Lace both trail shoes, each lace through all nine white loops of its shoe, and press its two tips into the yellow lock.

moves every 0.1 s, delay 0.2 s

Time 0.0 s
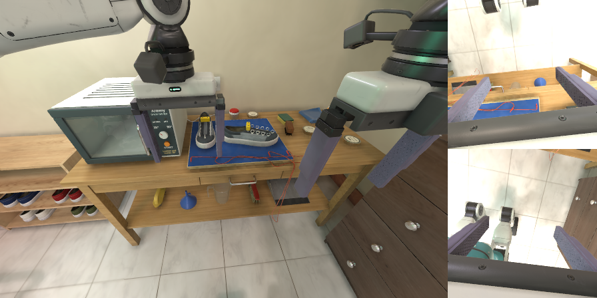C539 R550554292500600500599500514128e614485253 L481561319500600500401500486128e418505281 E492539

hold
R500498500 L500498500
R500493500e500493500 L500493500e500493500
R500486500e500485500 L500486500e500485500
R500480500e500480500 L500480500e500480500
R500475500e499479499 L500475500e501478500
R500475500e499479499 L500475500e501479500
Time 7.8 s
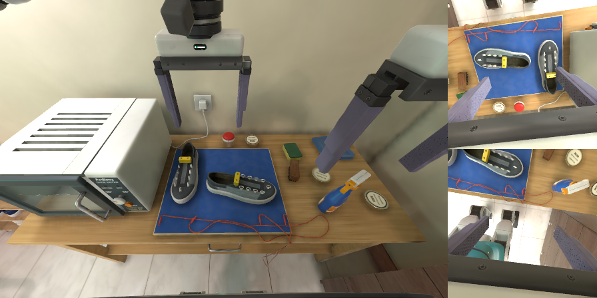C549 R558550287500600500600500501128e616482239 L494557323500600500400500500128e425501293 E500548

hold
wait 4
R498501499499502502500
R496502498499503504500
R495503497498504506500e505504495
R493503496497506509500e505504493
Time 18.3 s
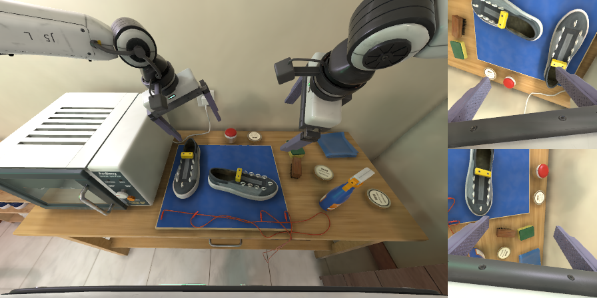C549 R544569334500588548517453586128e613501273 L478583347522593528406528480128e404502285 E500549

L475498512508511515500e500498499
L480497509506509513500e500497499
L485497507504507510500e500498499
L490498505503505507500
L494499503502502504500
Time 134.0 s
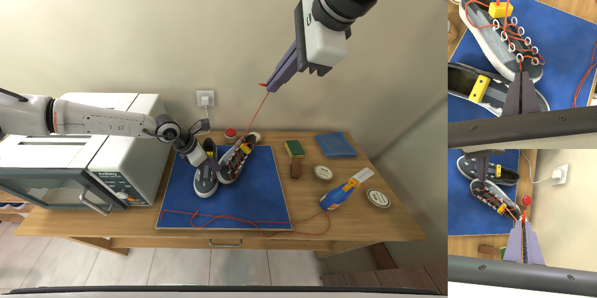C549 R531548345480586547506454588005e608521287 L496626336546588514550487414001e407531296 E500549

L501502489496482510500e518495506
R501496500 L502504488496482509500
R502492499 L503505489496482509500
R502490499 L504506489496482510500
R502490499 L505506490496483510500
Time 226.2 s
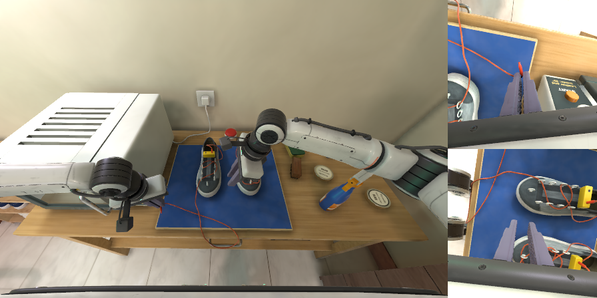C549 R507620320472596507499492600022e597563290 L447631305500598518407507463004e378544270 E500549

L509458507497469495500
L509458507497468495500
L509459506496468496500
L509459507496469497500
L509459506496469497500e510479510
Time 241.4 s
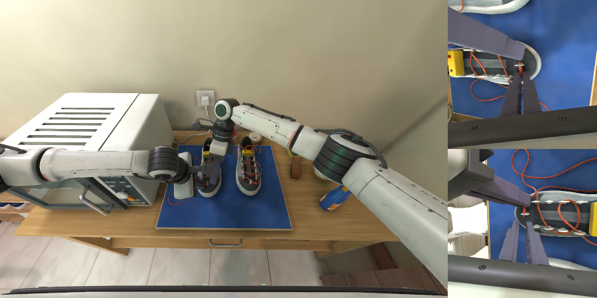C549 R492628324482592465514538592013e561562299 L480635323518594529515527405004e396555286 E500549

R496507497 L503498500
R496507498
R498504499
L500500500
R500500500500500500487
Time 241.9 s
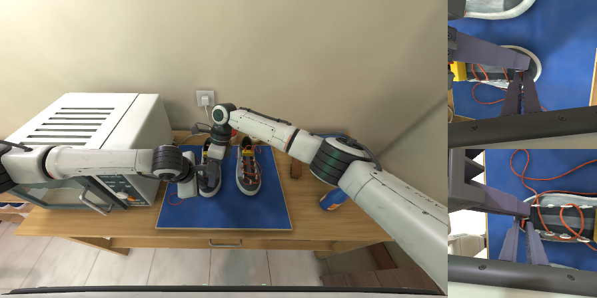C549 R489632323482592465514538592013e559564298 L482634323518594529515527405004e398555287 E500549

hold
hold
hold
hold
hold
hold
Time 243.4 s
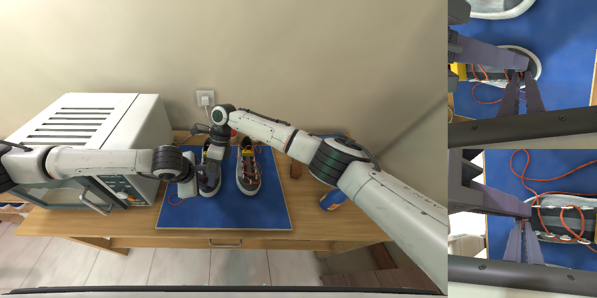C549 R489632323482592465514538592005e559564298 L482634323518594529515527405010e398555287 E500549

R503499500 L497489498
R508496501 L499495499
R512495502 L500496500500500500507
R512494502 L500491501
R511494501 L500489502498500501500
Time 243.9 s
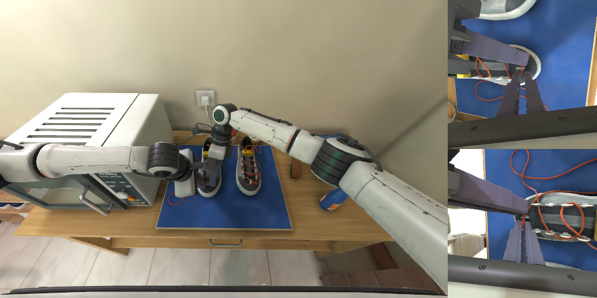C549 R492631323482592465514538592005e562564298 L481630322518594529515527405010e397553287 E500549

R510495501 L501490503495501503500
R509496501 L502493504492501504500
R508496501 L502495504490501504500
R505496502504499504500 L501496505489502504500
R500496504512497510500 L501496505489502504500
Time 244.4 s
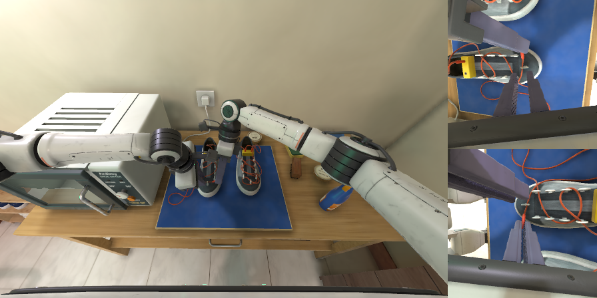C549 R497628324482592465514538592005e567563298 L482625324514597521513519403017e401549291 E500549

R496497505518496515500 L502496505490502504500
R494497506519495517500e542509486 L502496505490502505500
R493497507519495517500 L502496506489502505500
R492498507519495517500 L502496506490502504500
R491498507519496517500 L502496506490501504500
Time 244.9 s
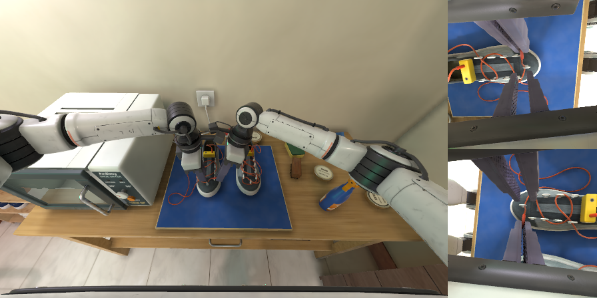C549 R496626326462592489501512599005e587567292 L483623326506600499509499400017e411547297 E500549

R491498507519496516500 L501496506490502505500
R494498506514496512500 L503499504492502504495
R497499503507498506500 L505506500
L505509499
L503506499
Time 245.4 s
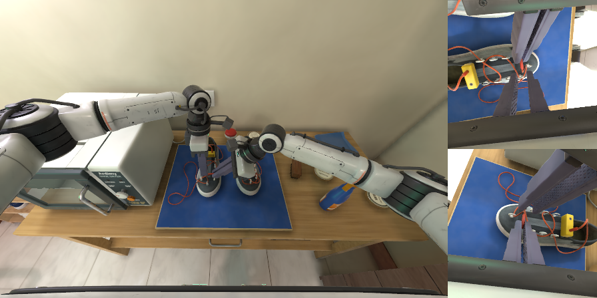C549 R493625329440579511494482598005e597574283 L484621329499598482506482402017e421546300 E500549

L502503500500500500487
hold
hold
hold
hold
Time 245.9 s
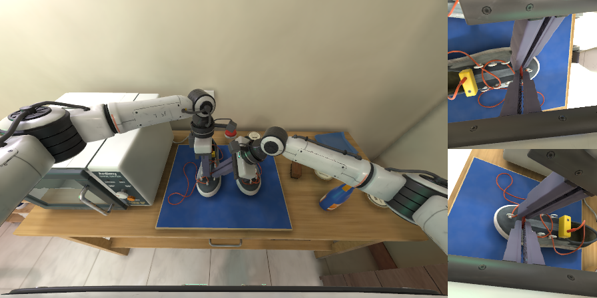C549 R492625330439578513494480598005e598574282 L485624329499598482506482402004e424548301 E500549

hold
hold
hold
R500499500500500500510
R500499500500500500508
L500500500
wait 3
R502500500
R510497499 L498503500500500504500
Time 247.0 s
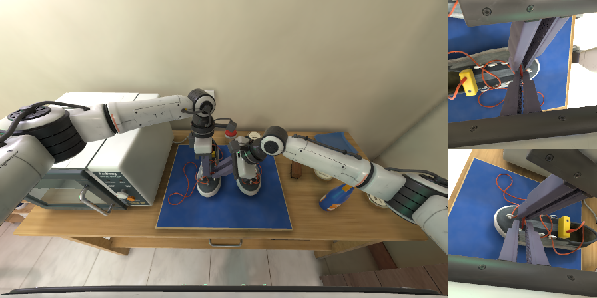C549 R492625330439578513494480598013e598574283 L485624329499598482506482402004e424548301 E500549

R517494499500500501509 L497506500500500509500
R516502499500501502500 L497507500500500512500
R512513499499502503500 L497508500500500513500
R509518499499503503500 L496508500500500513500
R508517500500503503500 L496508500500500512500
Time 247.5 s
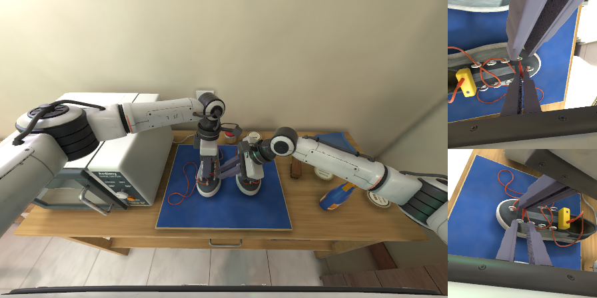C549 R498625329437577513496480598022e603573280 L484626329485597481509482402004e430548302 E500549

R506510500 L498505500500500508500
R502503500
hold
hold
hold
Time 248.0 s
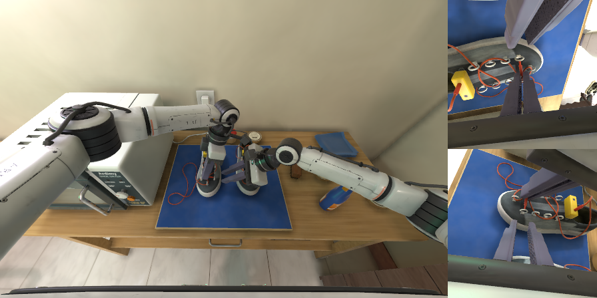C549 R501630329435575515500480598022e606576275 L483629329471594481511484402004e441548303 E500549

hold
R498501500500501500491 L502501499
R496502500 L504503499
R495502500500500501500 L506503500
R496502500500500502500 L506503500
R496502500500500502500 L505503500
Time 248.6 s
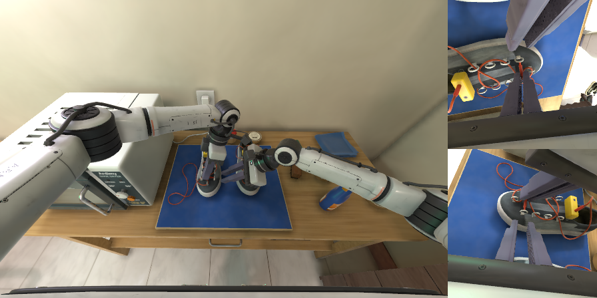C549 R501631329435575516501480598012e605577275 L484629328471594481511484402004e441549302 E500549

R495502501500501502500 L505502501
R494503502 L506502501
R494504501500500499500 L506502500
R493505500500499497500 L503501500
R493505501500500497500
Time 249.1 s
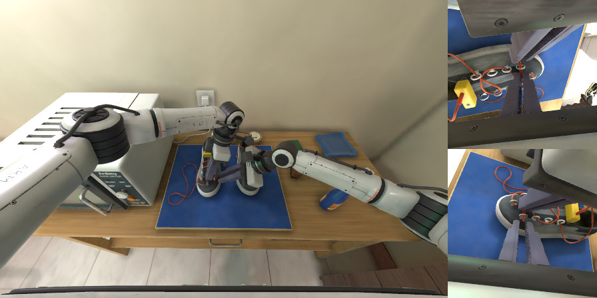C549 R498632330433573516502480598013e604578275 L487631329471594481511484402004e445550302 E500549

R496503501
hold
hold
R500500500500500500487
hold
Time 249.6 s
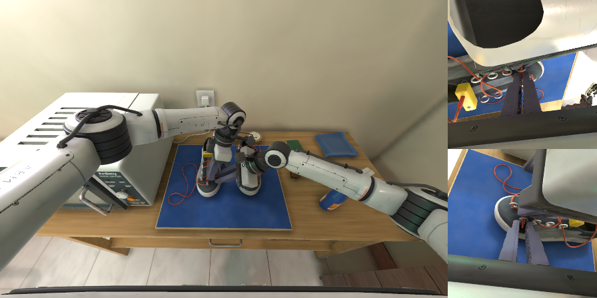C549 R495634330436575516501480598013e601579277 L488631329471594481511484402004e446550302 E500549

hold
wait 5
L500500500500500500510
L500500500500500500507
hold
hold
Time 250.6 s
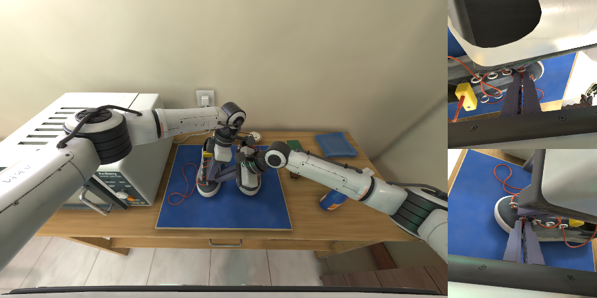C549 R495634330436575516501480598005e601579277 L488631329471594481511484402004e446550302 E500549

L501496501
L501489502
R504500500500500498500 L501483502500500499507
R510501501500500494500 L501482501
R514502501500500491500 L502487500500500496500
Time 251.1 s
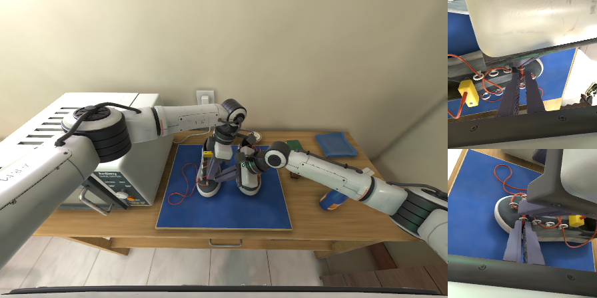C549 R496634330436576516501480598005e601579277 L488627329472594481511484402011e445548303 E500549

R515503501500500491500 L503495501500500489500
R513502500500500493500 L503500501500500485500
R511500500 L504501500500500484500
R507495501500499494500 L506501501500500484500
R503487501500499485500 L505501501500500484500
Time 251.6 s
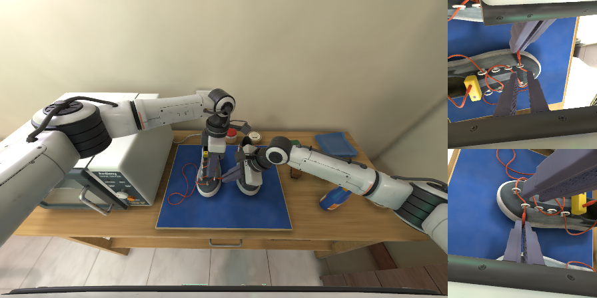C549 R503635330447583516498480598005e602575279 L490623330491598482508483402018e433547302 E500549

R499481501501500478500 L504501501500500484500
R497478502501500475500 L504501501500500484500
R498483501500500481500 L506503500500500488494
R499492501500501491500 L508506500501500494500
L509506499
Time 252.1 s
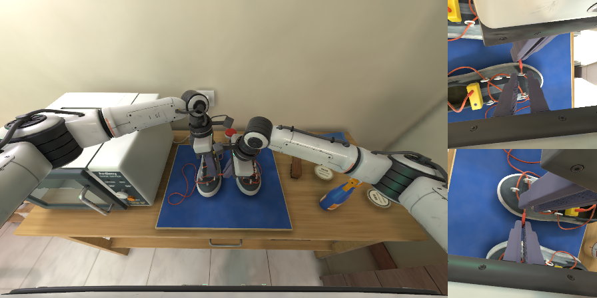C549 R503626331478596516491481598005e588566292 L493624330519597482502481402018e419552299 E500549

L505504499
L502503500500500500488
hold
hold
hold
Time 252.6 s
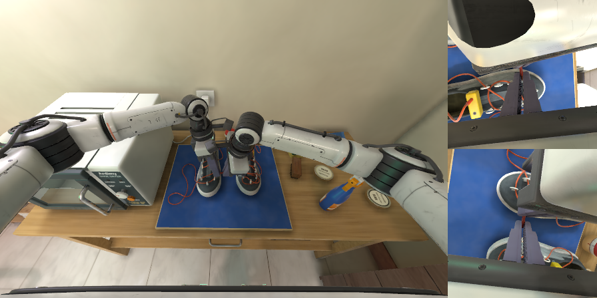C549 R503626331480597517491481598005e586566293 L495626330521596483502482402004e420553298 E500549

hold
hold
R500499499500499500510
R500499499500499500508
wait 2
R504497500 L499499499
R510490500 L498497499
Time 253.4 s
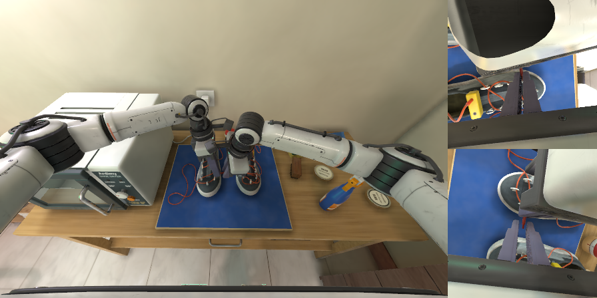C549 R503625331480597517490481598014e586565293 L495626330521596483502482402004e420553299 E500549

R513487499497502503509 L498486502
R510488499491506508500e517495494 L502467506
R506491500490507509500 L504454509502499500500
R503495501 L504451509507499500500
L503451509511499499500
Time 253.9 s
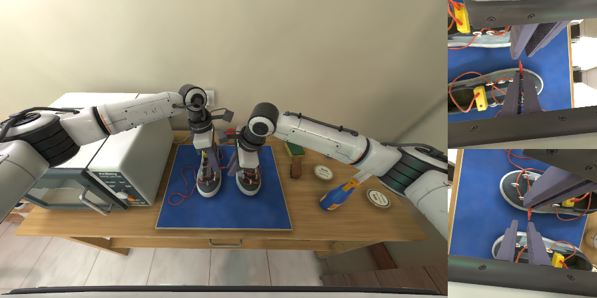C549 R508620331472596509499490600022e593564291 L496614332521597485503484401004e420547300 E500549

R500500500500500500500 L502450508513499498500
Re500501500 L502450508514499498500e488471497
L502450508514499499500
L503450508513498499500
L503450509513498498500
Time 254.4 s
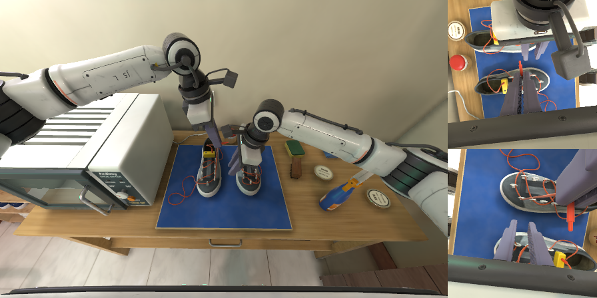C549 R508620330471595508499491600022e594564291 L497589336523597507504506400004e415535299 E500549

L502450509514499498500
L502450508514499498500
L503450508513499499500
L504449509511499499500
L505450509509499499500
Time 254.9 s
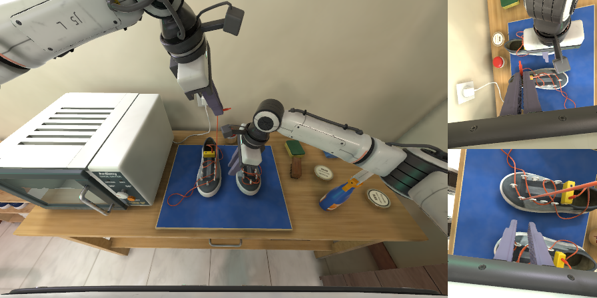C549 R508620330471595508499491600022e594564291 L498557341526590535508534406004e412519296 E500549

L505450508508499499500
L505450508509499499500
L506450508509499499500
L506449509509499499500
L505449509509499499500
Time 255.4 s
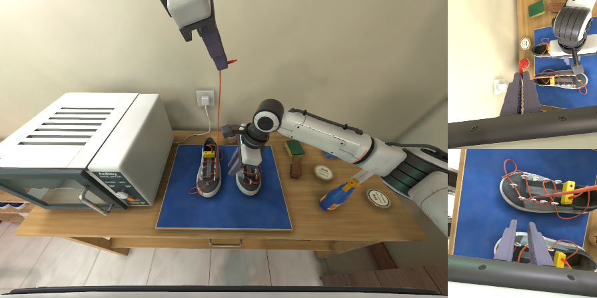C549 R508620330471595508499491600022e594564291 L501529346527582550510549413004e418506294 E500549

L505450508509499499500
L505451508509499499500
L504455507508499499500
L503463506506500499500
L502475505505500499500
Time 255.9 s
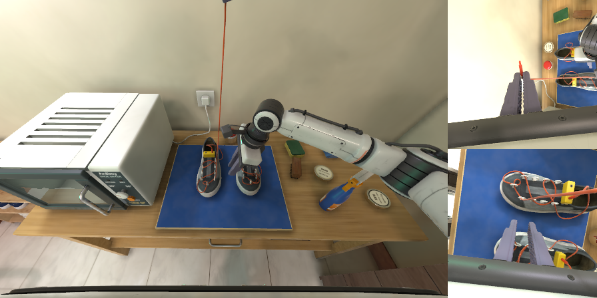C549 R508620330471595508499491600022e594564291 L504502350527573563513562422004e425494290 E500549

L501489502
hold
L500500500
hold
hold
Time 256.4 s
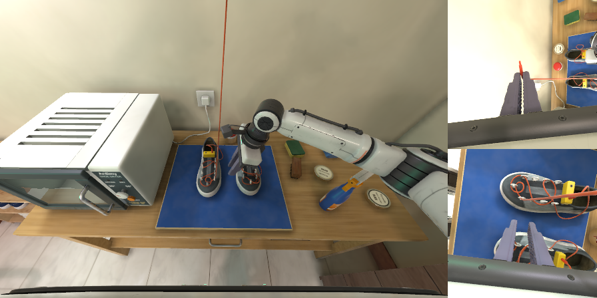C549 R508620330471595508499491600022e594564291 L504495351528570566513565425004e427491288 E500549

hold
hold
hold
hold
hold
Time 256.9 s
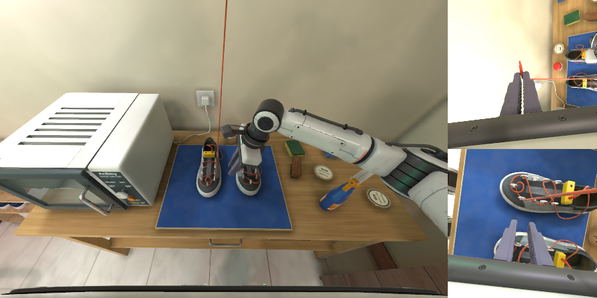C549 R508620330471595508499491600022e594564291 L504495351528570566513565425004e427491288 E500549

hold
hold
hold
hold
hold
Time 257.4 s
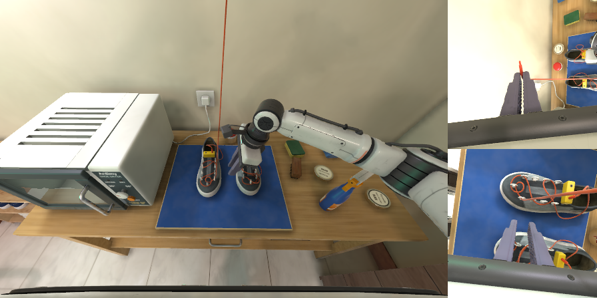C549 R508620330471595508499491600022e594564291 L504495351528570566513565425004e427491288 E500549

hold
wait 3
R491507493507501499478
R482513485514502499500
R478514482517502499500 L500500500
R479513484517502499500
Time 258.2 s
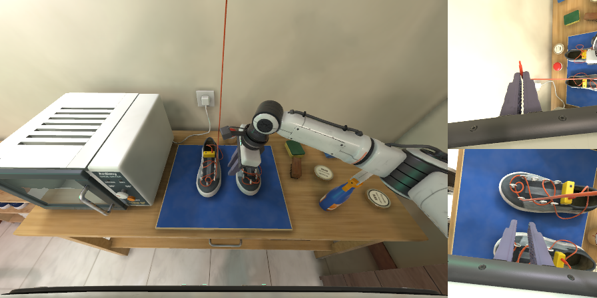C549 R507621329472595512500487599022e593565290 L504495351528570566513565425004e427491288 E500549

R481516489514502500500
R484519496510501500500
R489518501505500500500
R494514504 L495501500499500500500
R498508502 L473505502496499503500
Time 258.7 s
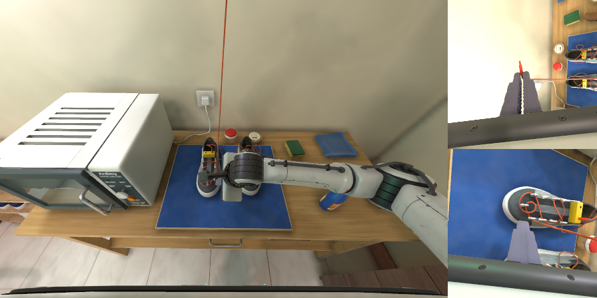C549 R496630323474588539503460592000e588574288 L505495352528570566513565425004e427491288 E500549

R499502501 L449510503493499506500
L437512504492499506500
L436512503492499506500
L438514498491498507500
L440516492491498507500
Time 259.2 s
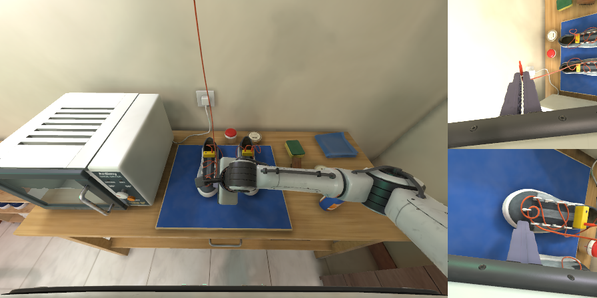C549 R494634323474588540503459591000e586575288 L486499353522577560510559420004e418494287 E500549

L444519483495499505500e459507480
L449523474e450512472
L458530468e451522472
L470538469
L490548477498500500500
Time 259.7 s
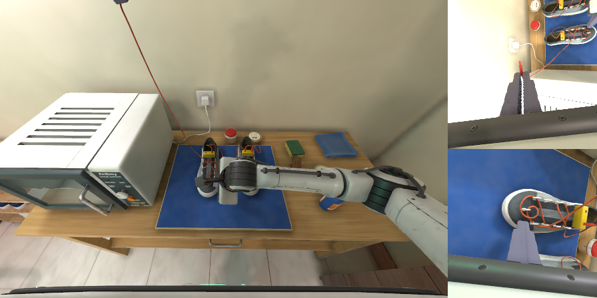C549 R494634324474588540503459591000e586575288 L451510344514584552507552415004e391502275 E500549

L508555486
L518558498
L520557508499500500500
L516553520
R501498499 L512549531
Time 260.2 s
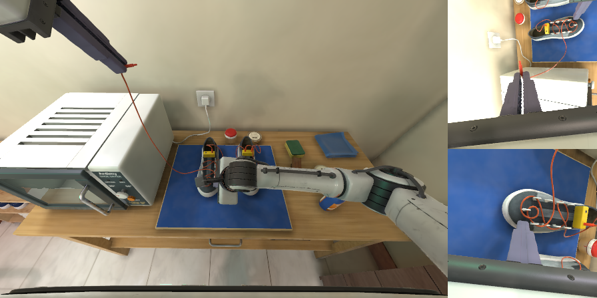C549 R494634324474588540503459591000e586575288 L450536336513585551507551414004e382514271 E500549

R504487494 L507546540
R507478490 L504543544
R505484492 L503542545
L504544543
L506550530500500499500
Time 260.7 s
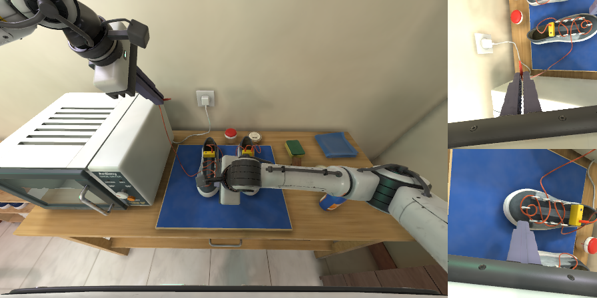C549 R496627321474588540503459591000e588573288 L456566356513586550507549413004e387527281 E500549

L508555513498501498500
L509555493497501497500
R499499502500500499522 L510554477496501496500e494520494
R496495513496500496500 L511553470496501495500e490519490
R493490523491500493500 L512552467495501495500
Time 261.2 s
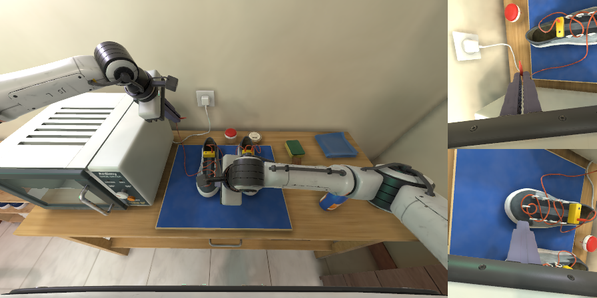C549 R496627320474588540503459591000e588573288 L460592364516587547507546412004e391537285 E500549

R491489525489500492500 L511552466494501495500
R490490523489500493500 L510550466495501495500
R489496518490501493500 L507545466498501493500
R487502513491501493500 L505538469500501491500
R487506507492500494500 L509528478500501493500
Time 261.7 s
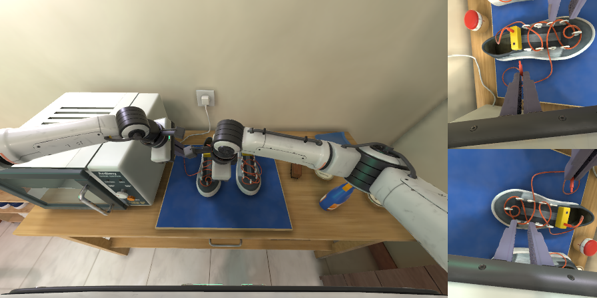C549 R492622331485595526499474597022e575566296 L466621346525589539509537408004e387549280 E500549

R490508502494500495500 L514518487500501496500
R495506500 L511508494
R499502500
L501500500
hold
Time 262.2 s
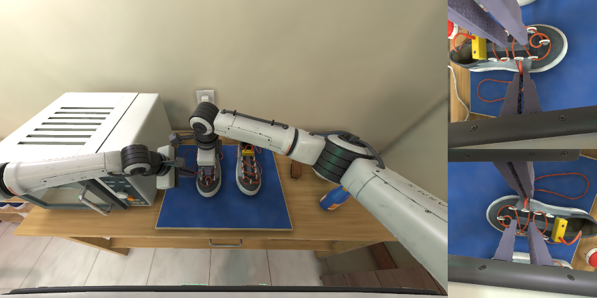C549 R487625334495599512497487599022e560562298 L471635335534586538512536408004e384557274 E500549

R500501500500500500491
R499502501 L502499501
R498503501 L504498501500499499500
R497504501 L506498501
R497504501 L506498500500500500500
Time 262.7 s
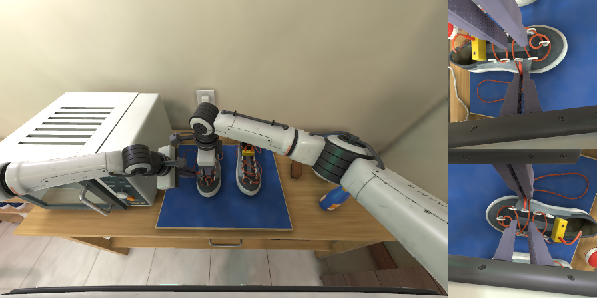C549 R486625335495599513498487599022e560563298 L472634335535586538512536408004e385557275 E500549

R498504501 L505497500
R498504500 L506497500
R497505500 L506498500
R497507501 L505498500
R497507502 L503499500
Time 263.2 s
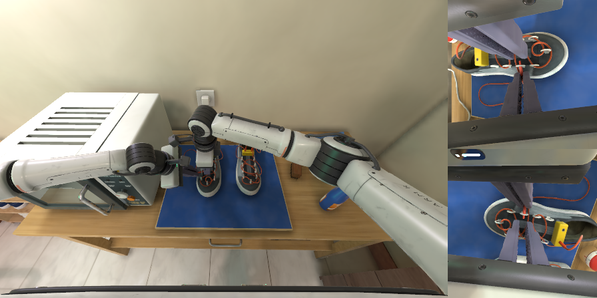C549 R485628335495599513497487599013e558564298 L475633335535586538513536408004e387558277 E500549

R497506501
R498504500 L500500500
R499502500
hold
R499501500500499500487
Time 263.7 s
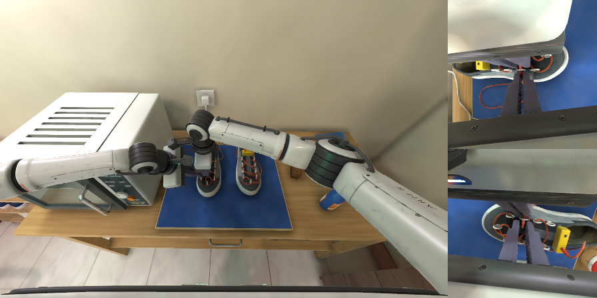C549 R484631335495599513498487599013e556565298 L476633335535586538513536408004e387558277 E500549

hold
hold
hold
R500500500
hold
hold
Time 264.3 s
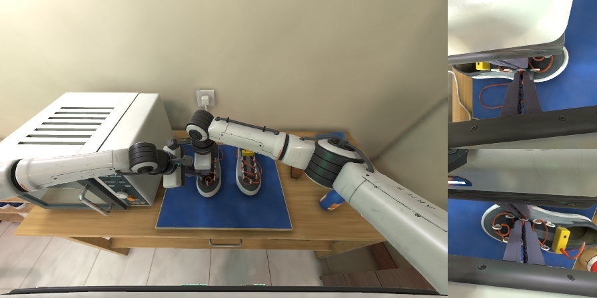C549 R484631336495599513497487599005e556565298 L476633335535586538513536408004e387558277 E500549

hold
L500500500500500500510
L500500500500500500506
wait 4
L498497499
L496490497e495491498
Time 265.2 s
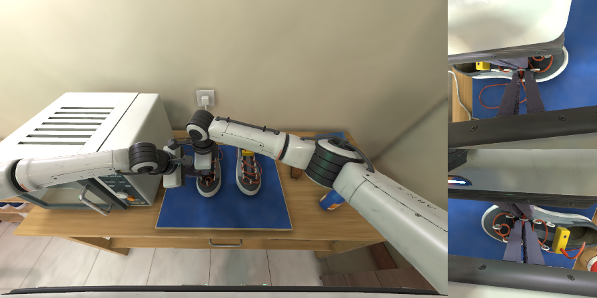C549 R484631336495599513497487599005e556565298 L476633335535586538513536408010e387558277 E500549

R503499500500500499500 L495489497
R508496500500500497500 L498495498
R511494500500500495500 L500496500500500498507
R512493500500500495500 L501491501500500495500
R511493500500500496500 L502488502499500496500
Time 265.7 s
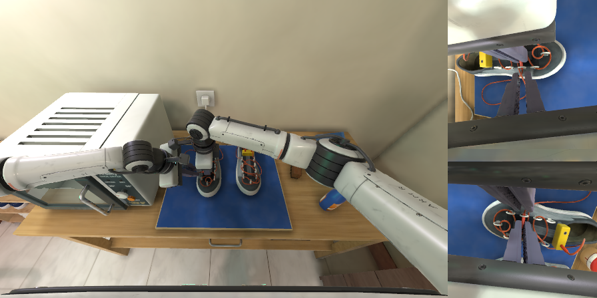C549 R486630336498599513496487599005e557564298 L475629334535585538513536408010e385555276 E500549

R511495500 L504489503498500498500
R510496500 L505491505496500499500
R508496500e509495502 L506493506495500499500
R504495501497500507500 L508494506495500504500
R501494503492500519500 L508495507495500513500
